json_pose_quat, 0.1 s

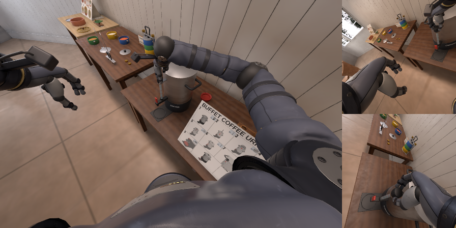R 606 -95 1042, 0 0 -100, 100 -5 0, 28, tips 14 25 124, 24 68 125, 6 68 125, -9 40 59, -21 39 54. L 430 201 1162, 0 0 -100, -99 11 0, 47, tips 15 -16 125, 24 -78 126, 6 -78 126, -10 -40 66, -21 -39 59. Base. Camera 119 -19 1429, 54 -15 -83, -27 -96 0
{"right": {"position": [0.606, -0.095, 1.042], "rotation": [0.002, -0.725, -0.689, 0.001], "gripper": 0.028, "thumb": [0.014, 0.025, 0.124], "index": [0.024, 0.068, 0.125], "middle": [0.006, 0.068, 0.125], "ring": [-0.009, 0.040, 0.059], "little": [-0.021, 0.039, 0.054]}, "left": {"position": [0.430, 0.201, 1.162], "rotation": [0.001, 0.669, -0.744, 0.002], "gripper": 0.047, "thumb": [0.015, -0.016, 0.125], "index": [0.024, -0.078, 0.126], "middle": [0.006, -0.078, 0.126], "ring": [-0.010, -0.040, 0.066], "little": [-0.021, -0.039, 0.059]}, "base": [0.000, 0.000, 0.000]}

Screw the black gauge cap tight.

{"right": {"position": [0.606, -0.096, 1.042], "rotation": [0.002, -0.565, -0.825, 0.001], "gripper": 0.031, "index": [0.024, 0.070, 0.125], "middle": [0.006, 0.069, 0.125], "ring": [-0.009, 0.040, 0.060]}, "left": {"position": [0.430, 0.200, 1.162]}}
